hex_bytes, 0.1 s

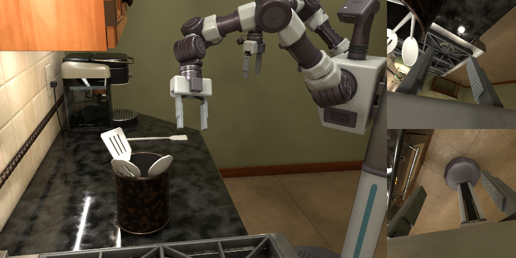R 259 296 1396, 0 100 0, 59 0 81, 104. L 6 330 832, 6 85 -53, 93 15 34, 60. Camera 567, 1 37 93, 100 -3 0

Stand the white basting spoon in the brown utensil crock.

7FE8097FF8008008000007FC8087F88008008006C7
